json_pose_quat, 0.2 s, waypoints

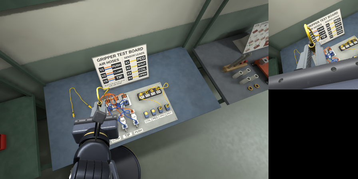R 355 -199 659, 81 -18 -56, -22 -98 -1, 13. Base. Camera 209 -250 1086, 35 -16 -92, -34 -94 3
{"arm": {"position": [0.355, -0.199, 0.659], "rotation": [0.049, 0.879, -0.098, 0.464], "gripper": 0.013}, "base": [0.000, 0.000, 0.000]}

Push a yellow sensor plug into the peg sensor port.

{"arm": {"position": [0.331, -0.263, 0.654], "rotation": [0.088, 0.868, -0.167, 0.458], "gripper": 0.000}}
